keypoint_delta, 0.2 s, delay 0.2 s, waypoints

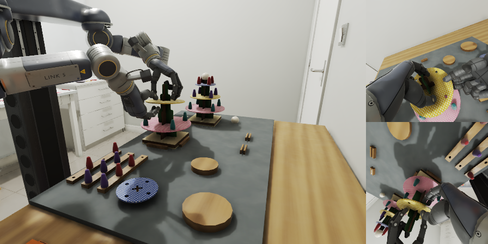R -93 161 721, 45 13 89, -5 99 -12, 18, tips 15 30 124, 24 64 125, 7 64 125, -10 41 61, -22 40 56. L -66 147 775, -5 94 -34, -95 6 31, 53, tips 15 -12 124, 23 -80 126, 6 -81 126, -10 -40 66, -21 -39 60. Base. Camera 326, 0 30 95, 100 0 0

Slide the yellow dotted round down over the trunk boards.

R485495475500496501500505500t500500500i500500500m500499500r500500503l500500502 L499500500506501499498500502t500499500i500500500m500501499r500500500l500500500 B500500500
